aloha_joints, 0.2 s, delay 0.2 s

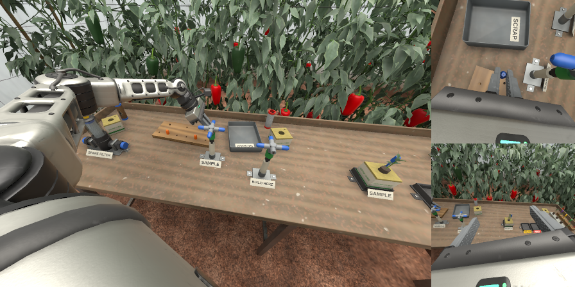R joints 37 75 43 143 -83 94 19, 296 -289 491, 93 24 -29, 33 -88 35, 110. L joints 83 65 -98 77 -62 53 -66, 535 347 98, 32 -45 -83, -90 -43 -11, 13. Torso joints 463. Base. Head 32 44. Camera 109 44 490, 61 39 -69, 54 -84 0
[1.442, 1.130, -1.702, 1.351, -1.087, 0.922, -1.154, 0.12, 0.638, 1.304, 0.756, 2.490, -1.441, 1.643, 0.324, 1.00, 0.463, 0.000, 0.000, 0.000, 0.565, 0.765]

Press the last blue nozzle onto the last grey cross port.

[1.656, 0.989, -1.763, 1.385, -1.317, 1.009, -1.059, 0.00, 0.638, 1.304, 0.756, 2.489, -1.440, 1.643, 0.323, 1.00, 0.462, 0.000, 0.000, 0.000, 0.564, 0.765]
